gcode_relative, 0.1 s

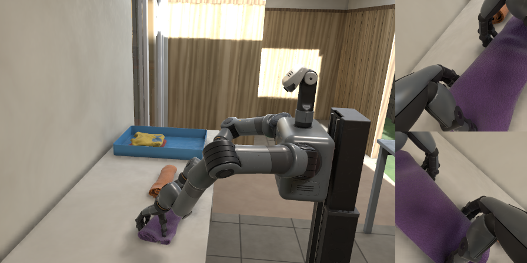R 557 -67 821, -1 0 -100, 100 2 -1, 84, tips 15 -5 123, 28 95 125, 6 95 125, -17 93 121. L 592 100 818, -2 1 -100, -87 49 2, 81, tips 16 3 123, 28 -94 125, 6 -94 125, -17 -93 121. Base. Camera 312 1264 1605, 10 -95 -30, -99 -11 3

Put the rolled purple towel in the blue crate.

T1 G91 G1 X-1.3 Y0.1 Z-0.1 A0.0 B0.0 C0.0 S68.1
T1 M100 (thumb) -0.1 4.7 -0.1
T1 M100 (index) -1.1 -4.2 0.0
T1 M100 (ring) 0.2 -1.8 0.0
T2 G91 G1 X-0.4 Y0.3 Z-0.1 A0.0 B0.0 C0.0 S70.0
T2 M100 (index) -0.3 3.0 -0.3
T2 M100 (middle) 0.0 2.5 0.0
T2 M100 (ring) 0.1 2.5 -0.3
